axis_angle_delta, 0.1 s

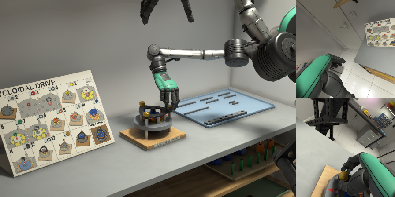R 493 -324 930, 1 0 -100, -49 87 0, 21, tips 15 28 124, 24 65 126, 6 64 126, -10 40 66, -22 39 60. L 540 188 1366, 0 1 -100, -100 0 0, 96, tips 15 12 123, 21 -106 124, 4 -106 125, -13 -107 122, -28 -104 102. Base. Camera 624 1384 1572, -3 -94 -34, -100 3 0

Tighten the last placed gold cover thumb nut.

right position: 0.0 0.0 0.1; rotation: 0.00 0.00 -1.00 5.0; gripper: 1.7; thumb: 0.0 -0.1 0.0; index: 0.0 0.0 0.0; middle: 0.0 -0.6 0.0; ring: 0.0 0.0 0.0; little: 0.1 0.0 0.0
left position: 0.0 0.0 0.0
base: 0.0 0.0 0.0
